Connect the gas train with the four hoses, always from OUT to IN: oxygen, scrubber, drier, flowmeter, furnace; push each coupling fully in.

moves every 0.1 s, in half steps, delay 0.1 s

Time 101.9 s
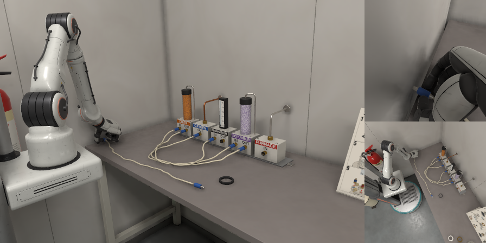C516 R388635640466587535572500569007t525546654i525587656m509562605r486557594l470555584e388486550

Rt500501501i500498501
Rt500504501i500496501
hold
Rt499504500i500495500
Rt499498500i500495500
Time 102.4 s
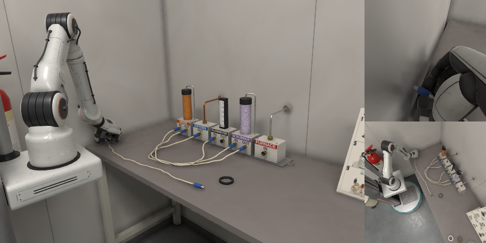C516 R388635640467588535572500569003t525548655i526584657m509562605r486557594l470555584e388486550

Rt500503498i501495498m500500499r500500499
Rt501514493i503487492m500500496r500500496l500501497
Rt502524488i504480487m500499495l501500496
Rt502525487i504478486m500500495r500500496l501500496
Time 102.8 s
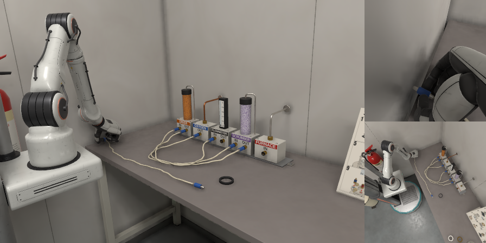C516 R388635640467588535572500569001t525549653i526581656m509562604r486557593l470555584e388486550

Rt503524488i503477486m500500495r500500496l501501496
Ri503477486m500500496r500500496l501501496
Rm500500496r499501496
Rm500500496r499501496l500501497
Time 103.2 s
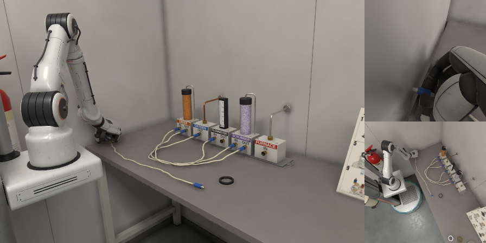C516 R388635640467588535572500569000t524552652i527581655m509561597r486557587l471556578e388486550

R501498497t505524488m500500496r499501496l500500497
R503482497m500500496r500501496l500501497
R507460497502500499500t505522489i505478487m500501496r500501497l500501497
R520434495506504499500t505518492i504482490r500501497
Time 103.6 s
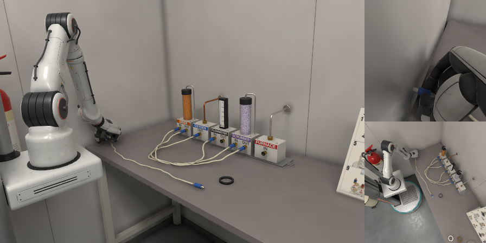C516 R388634640467588535572500569000t524552653i526581655m509561592r486558582l470557574e388485549

R534422493509508500500t504514494i503486493m500501497r500502497l500501498
R544418491511512500500t503511496i502489495m500502498l500501498
R547420488511514500500t504514494i503486493r499502499l500501499
R553422485510514498500t504517492i503483490m500501500r499502500l500501500
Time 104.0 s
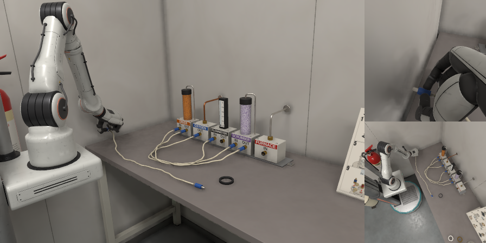C516 R395618639469585542576496565000t524551653i526581656m509563588r486560579l469559571e390477537

R558426483510514498500t504520490i504481488
R561432479508516499500t504522489i504479487m500500501
R563436474508518499500t505524487i505477485
R566440472508520499500l501500501
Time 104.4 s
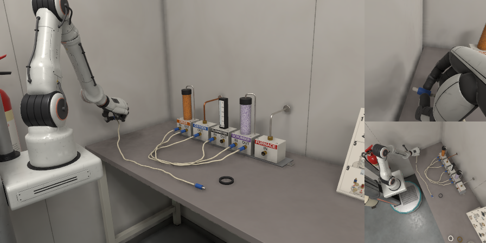C516 R408602635475582551583490556000t524552653i526581656m509564588r486561579l468560571e391469523

R570446471508520499500t505525487i504475485
R573450467506520499500
R577454465506522499500
R579458462506524499500
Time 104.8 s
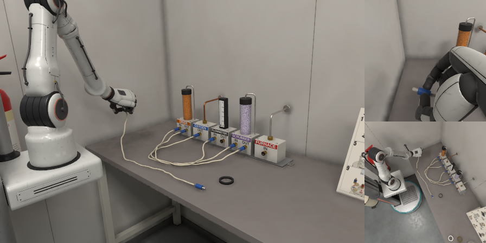C516 R423589629484579559590487542000t524552653i526580656m509564589r486561579l469560572e392465511

R579464462504524500500
R581470461504526498500
R582476459502526499500
R582482459501526502500
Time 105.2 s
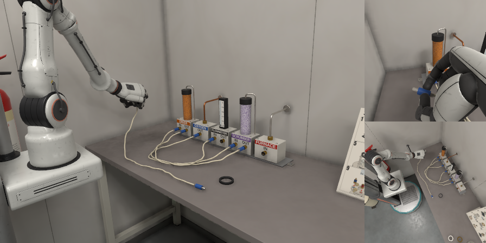C516 R441581621494577564596486525000t524552653i526580656m509564589r486561579l469560572e392463502

R582486459501528502500
R584490458501528502500
R583496456499528503500
R583502456497528503500
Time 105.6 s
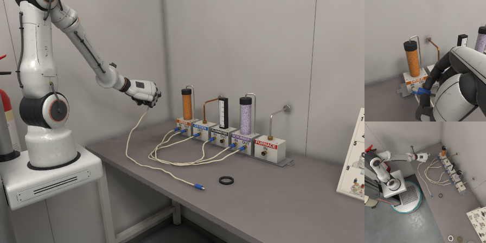C516 R459578612505576565599488506000t524552653i526580656m509564589r486561579l469560572e392463499

R584508458497528503500
R584514458498528505500
R583518456496528506500
R583524456495530509500
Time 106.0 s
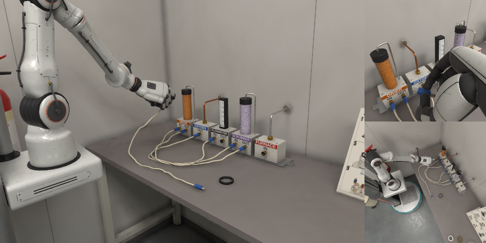C516 R477579603514577562599492487000t524552653i526580656m509564589r486561579l469560572e395463501

R580528459495528509500t506526486
R579534460495528509500
R578540458496528511500
R574546460496528511500
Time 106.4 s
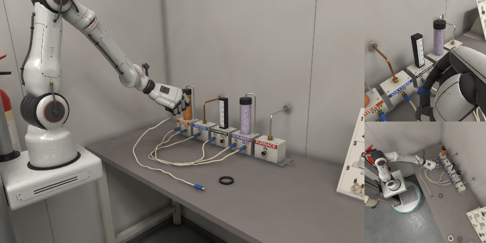C516 R495585593520580557595499468000t524552653i526580656m509564589r486561579l469560572e402465507

R573550463496526511500
R570554466497526512500
R568560467498526514500
R563566469499524513500
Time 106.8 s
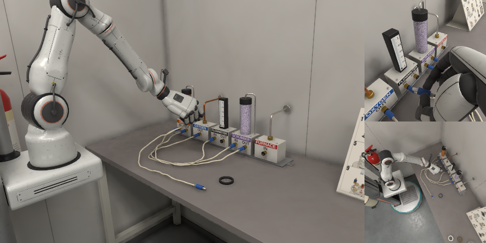C516 R511596585523583552586507450000t524552653i526580656m509564589r486561579l469560572e413470514

R558568472499522513500
R553574476500522515500t507525487
R549576482501522517500
R542572492503520516500
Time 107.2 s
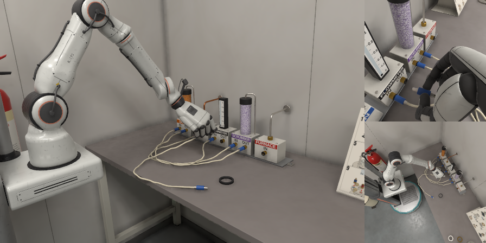C516 R524612579521585548575517437000t524552653i526580656m509564589r486561579l469560572e427479521

R537562499504518514500
R530540508504512509500
R524516515
R514502511
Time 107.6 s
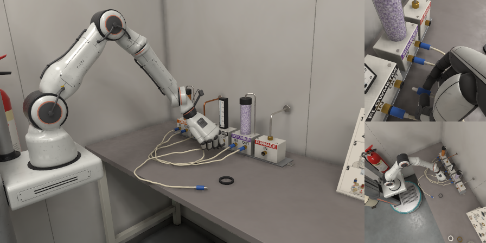C516 R532625579518586549564527428000t525552654i526580656m509564589r486561579l469560572e438489526

hold
Rt506522489i504479487m500500499l500500499
Rt505518492i503482490m500501497r500501497l500501498
R500498500t504514494i502486492
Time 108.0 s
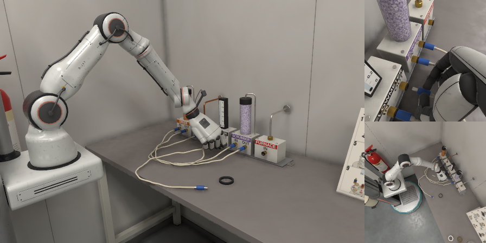C516 R534626580518586549564527428000t525552654i526580656m509564589r486561579l469560572e439490527

R503498503502496499500t504511496i501488493m500500499r500501499
R507498506502492499500m500500501l501499501
R510498508
R511498510m500500502r500499501
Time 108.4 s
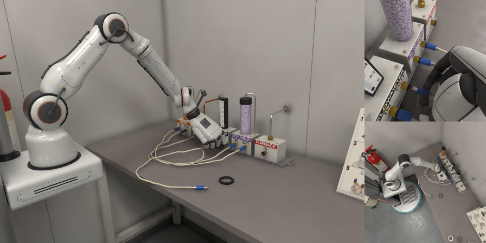C516 R535626581517585550566527430001t527551654i526581656m509565587r486562577l468561570e440491527

R511496510500506500500
R508496507498514501500
R511494510496520502500t503515493i502486492m500499501l501500501
R514496511495524504500t504518492i502484491
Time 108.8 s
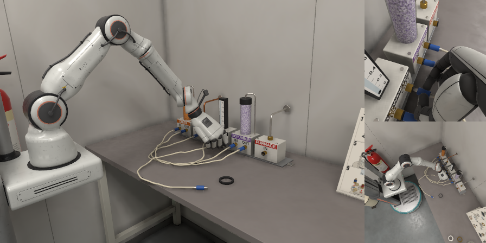C516 R537626583518586548563527428000t526551654i527580656m509565588r486561579l469560571e440492529

R514496511496522506500t505520490i503482489
R514496511497518503500t507523489i504480488
R513498509499512503500t505525487i505477486
R513496509t505527485i503476484
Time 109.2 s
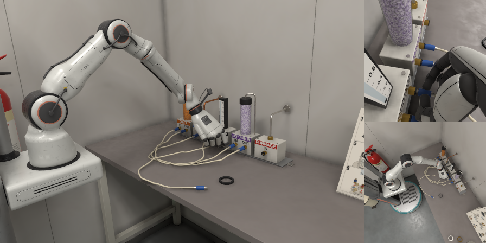C516 R538626584523588542551526418000t523551654i528580656m509564589r486561579l469560572e441496533

R512496508500500500500
Ri505476485
hold
hold
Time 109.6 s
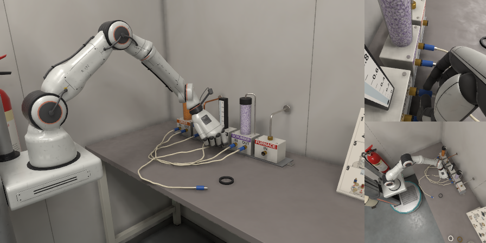C516 R538626584523588542549526417000t521551654i526580656m509564589r486561579l469560572e441497533

R514498507504504505500
R517496508507504510500
hold
R511496504503502503500
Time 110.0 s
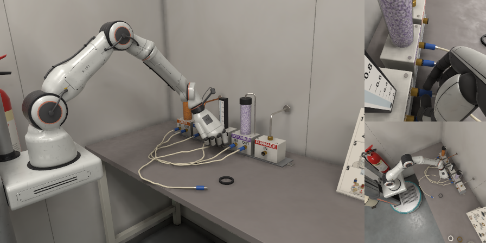C516 R539626585520588544547530417000t521551654i526580656m509564589r486561579l469560572e442497533

hold
hold
R507498501502494499500
R502498499503488497500
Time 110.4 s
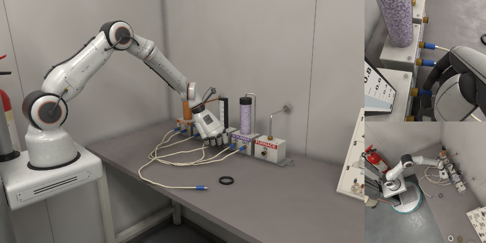C516 R539626585520587544547531417000t521551654i526580656m509564589r486561579l469560572e442497532

R498498496505484496500
R496498495503486497500
R496496495502492499500
hold
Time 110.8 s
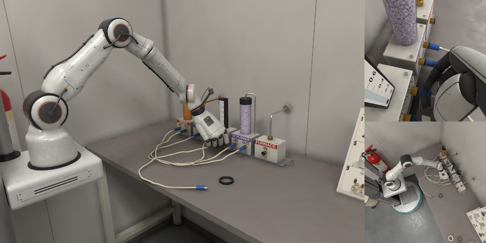C516 R539626585518586548556531423000t523552654i526580656m509564589r486561579l469560572e442495530

hold
R496498495t504520490i504481489
Rt501507497i501493497
Rt500499500i501500500
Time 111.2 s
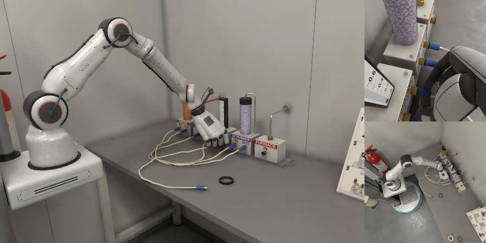C516 R539626585517586548556532424000t523552654i526580656m509564589r486561579l469560572e442494530

R496498495t500499500i500501500
Rt500498500i500502500
R494496496t500498499i500502499
R491482489t500495500i499506500m500499502r500499502l500499502
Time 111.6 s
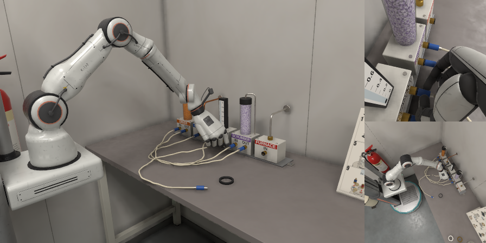C516 R538625584517586548556532424003t523549655i526583656m509564589r486561579l469560572e442494530

R487464482t500498500i499503500m500499506
R476456467499502498500t501494500i499507500m500499508r500495505l501496504
R468460453497506499500t501496500m500500509r500498508l502496505
R462470431495514498500m500500508r500499506l502497505
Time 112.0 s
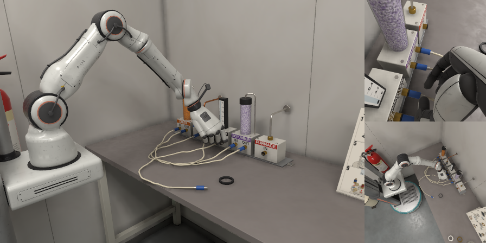C516 R534618579519586548556531423010t524544655i525589656m509562596r486558583l469557575e438488526

R459478413492520497500m500499507r500500504l501500507
R454486402492522497500r500500503
R455492400490522498500r500500503l500501504
R455496400490522498500m500500501r500500503l500500502
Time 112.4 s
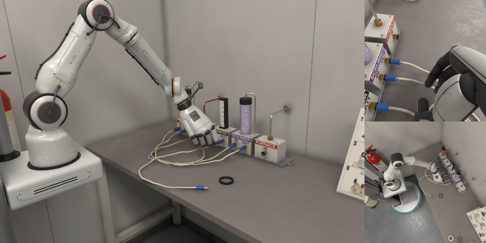C516 R525614560527587541545526414013t524542655i525592656m509561604r486557590l470556583e430479520

R454498398489522496500r500500503l500500502
R454502398489522494500r500500503
R455504400489522494500
R456506402489522494500
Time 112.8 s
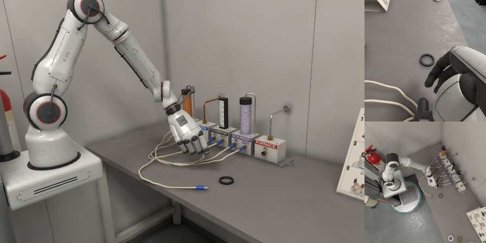C516 R516614538536588529531519407013t524542655i525592656m509561605r486557593l469556585e424474513

R455508400489522494500
R455512400487520495500
R456516403487520495500
R458522407488520492500
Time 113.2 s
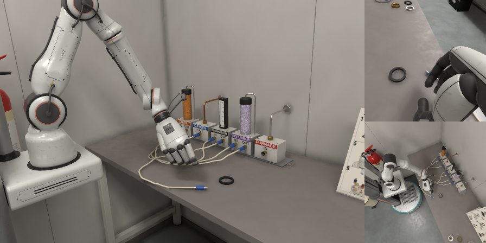C516 R506616516543589517517510402013t524542655i525592656m509561605r486557594l470556585e421471509

R461524414488518492500
R470526433489514496500
R479524454490510498500
R488516474493506499500
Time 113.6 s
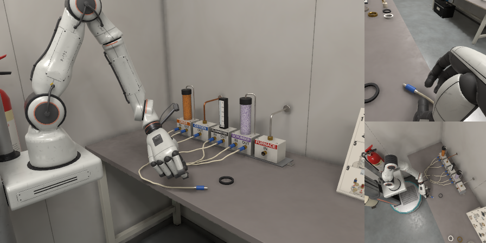C516 R499622499548587505506503400013t524542655i525592656m509561605r486557594l470556585e423472509

hold
hold
hold
hold
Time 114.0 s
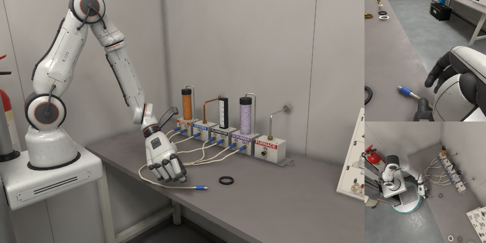C516 R498623497549587503505500400013t524542655i525592656m509561605r486557594l470556585e426474510

R498500501
hold
hold
R500500500
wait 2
R519506494500506500500
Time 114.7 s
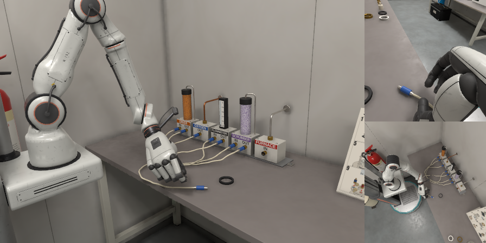C516 R498623498549587502505500400013t524542655i525592656m509561605r486557594l470556585e426474510

R539512489500510500500
R549520487500512500500
R547526488500516500500t501502500i500498500
R538530492500518500500t501502499r500500499l501500499
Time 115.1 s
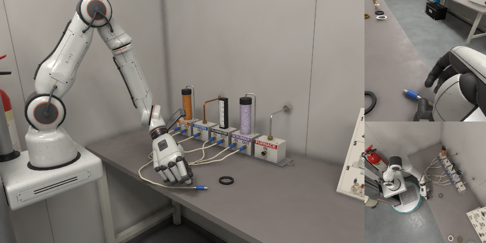C516 R505626495548587500499500400013t524542655i525592656m509561605r486557594l470556585e432478511

R524534496500516500500t501508497i501493497m500500497r500500497l501500497
R510532498499510498500t500501500i500499500m500500501r499500500l501500500
R502526499t500506498i500494498m500500498r500500498l500500498
R497514499t499497502i499502502m500501502r500500502l500500502
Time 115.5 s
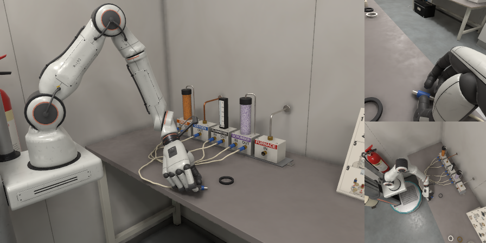C516 R511633494548588494487500401005t525547653i526587655m509561603r486557592l470556583e441485514

R497504499l500500501
Rt499495502
Rt499500501i500499501
Rt499504501i500496501
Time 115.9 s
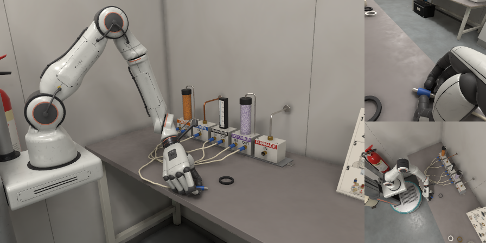C516 R511635494549587494487500401007t525547654i525587656m509562605r486557594l470556585e443487514

hold
Rt499504501i500496501
Rt499499500i500496500
Rt500502498i501496498r500500499l500500499
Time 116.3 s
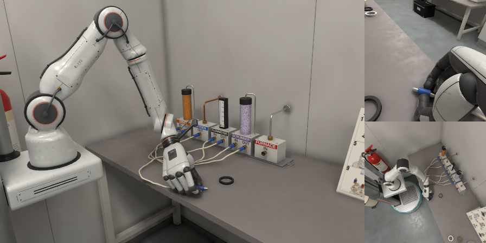C516 R511635494549587494487500401002t525550654i525584656m509562605r486557594l470556585e442486514

Rt501513494i503487493m500500496r500500496l500500497
Rt502523488i504479487l501500496
Rt502525487i504478486m500500495r500500496l501501496
Rt502525487i503477486m500500495r500500496l501501496
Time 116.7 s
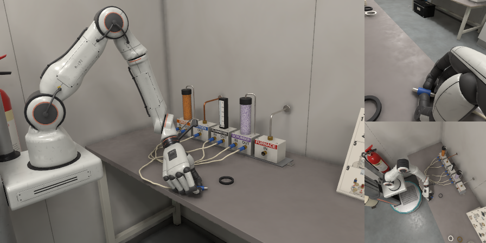C516 R511635494549587494487500401000t526551653i527581655m509562602r486557590l470556582e443487514

Rr500500496
Rt503525487m500500496r500501496l501501497
Rm500500496r499501496l500501497
R497498499
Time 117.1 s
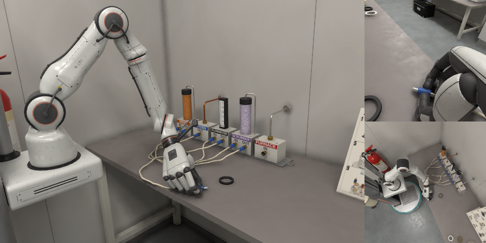C516 R511635494549587494487500401000t525552653i527581655m509562597r486557586l470557578e443487514

R500482500m500500496r499501496l500501497
R505464502502498499500t503523488i504478487m500500496l500501497
R524452515506494499500t502519491i502481490m500501496r500501497l500501497
R544452530511490500500t502514493i503485492m500501497r500502497l500501497
